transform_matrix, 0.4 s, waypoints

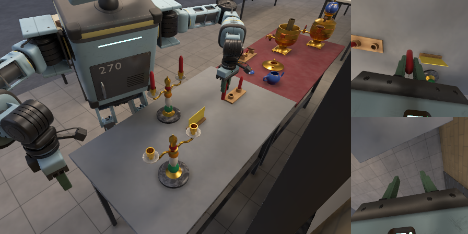R 497 -323 1042, 1 -1 -100, 99 14 1, 54. L 300 422 949, -1 1 -100, 24 -97 -1, 18. Base. Camera 932 -219 1565, -64 37 -68, 50 87 0
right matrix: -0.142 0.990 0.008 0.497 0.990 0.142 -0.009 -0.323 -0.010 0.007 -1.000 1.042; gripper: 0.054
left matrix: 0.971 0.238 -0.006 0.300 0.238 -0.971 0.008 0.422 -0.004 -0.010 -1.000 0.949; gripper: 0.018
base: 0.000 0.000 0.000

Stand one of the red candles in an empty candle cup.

right matrix: -0.142 0.990 0.007 0.497 0.990 0.142 -0.010 -0.323 -0.011 0.006 -1.000 1.042
left matrix: 0.971 0.239 -0.006 0.374 0.239 -0.971 0.000 0.296 -0.005 -0.001 -1.000 1.003; gripper: 0.012
